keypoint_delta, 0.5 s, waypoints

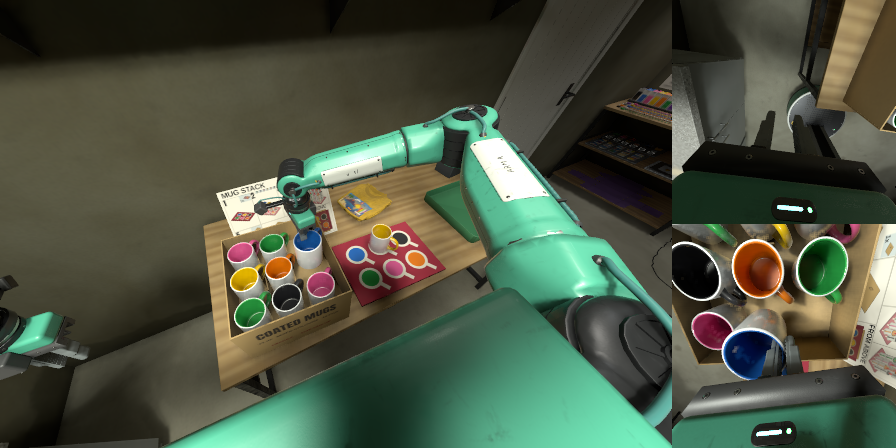R -100 523 425, -1 100 1, -51 -2 86, 7. L -506 487 97, 0 100 0, 92 0 38, 26. Base. Head -22 48. Camera 798, 0 74 67, 100 0 0

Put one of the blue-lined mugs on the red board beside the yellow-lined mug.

R535449521493500503511501495 L500500500 B500500500
